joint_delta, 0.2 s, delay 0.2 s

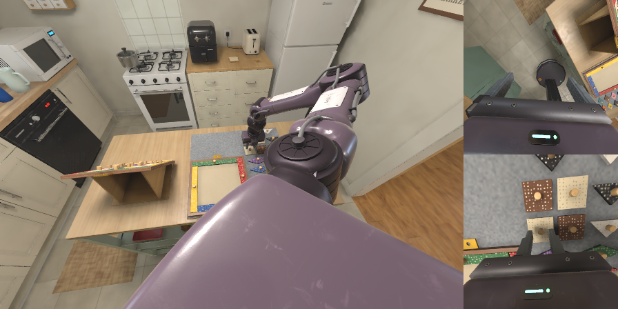R joints 68 96 -106 91 -45 -5 -45, 314 -599 58, 11 -13 -99, -76 -64 0, 32. L joints 147 27 -137 90 -78 48 137, 510 222 452, 0 0 -100, 0 -100 0, 110. Torso joints 916. Base. Head -57 52. Camera 96 -65 720, 33 -51 -79, -84 -54 0

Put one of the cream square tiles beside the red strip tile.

R477473480478545501509476 B500500500
